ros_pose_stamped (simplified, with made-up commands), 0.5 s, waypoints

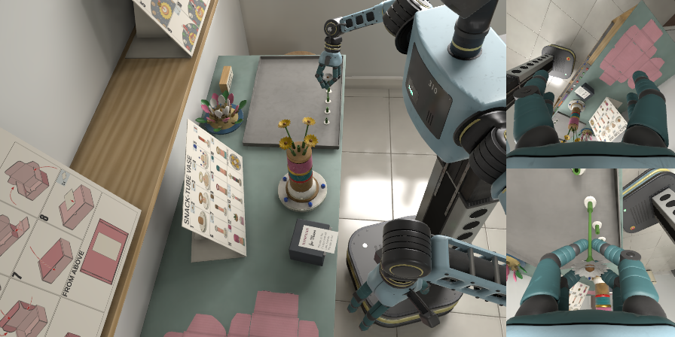R 192 -541 124, 26 33 -91, -80 60 0, 1, tips 19 -10 131, 19 8 131, -19 7 131, -19 -6 131. L 368 428 544, 0 0 -100, 96 28 0, 112, tips 19 66 131, 19 -66 131, -19 -66 131, -19 66 131. Base. Camera 554 652 1362, 0 -58 -81, -97 20 -14
right_pose: {position: {x: 0.1917, y: -0.5413, z: 0.1239}, orientation: {x: -0.434, y: 0.875, z: 0.095, w: 0.193}}
right_gripper: {position: 0.0015}
right_thumb: {thumb_x: 0.0185, thumb_y: -0.0096, thumb_z: 0.1311}
right_index: {index_x: 0.0186, index_y: 0.0081, index_z: 0.1313}
right_middle: {middle_x: -0.0186, middle_y: 0.0067, middle_z: 0.1312}
right_ring: {ring_x: -0.0186, ring_y: -0.0065, ring_z: 0.1311}
left_pose: {position: {x: 0.3685, y: 0.4282, z: 0.5443}, orientation: {x: -0.602, y: -0.799, z: 0.000, w: 0.001}}
left_gripper: {position: 0.1117}
left_thumb: {thumb_x: 0.0186, thumb_y: 0.0661, thumb_z: 0.1310}
left_index: {index_x: 0.0186, index_y: -0.0661, index_z: 0.1310}
left_middle: {middle_x: -0.0186, middle_y: -0.0661, middle_z: 0.1310}
left_ring: {ring_x: -0.0186, ring_y: 0.0661, ring_z: 0.1310}
base: {forward: 0.0000, left: 0.0000, turn_left: 0.000}

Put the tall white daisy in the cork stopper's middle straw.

right_pose: {position: {x: 0.1937, y: -0.5397, z: 0.1634}, orientation: {x: -0.437, y: 0.873, z: 0.094, w: 0.196}}
right_gripper: {position: 0.0005}
right_thumb: {thumb_x: 0.0185, thumb_y: -0.0076, thumb_z: 0.1308}
right_index: {index_x: 0.0186, index_y: 0.0046, index_z: 0.1299}
right_middle: {middle_x: -0.0186, middle_y: 0.0032, middle_z: 0.1300}
right_ring: {ring_x: -0.0186, ring_y: -0.0030, ring_z: 0.1299}
left_pose: {position: {x: 0.3683, y: 0.4278, z: 0.5444}, orientation: {x: -0.604, y: -0.797, z: -0.001, w: -0.001}}
base: {forward: 0.0002, left: 0.0004, turn_left: 0.000}
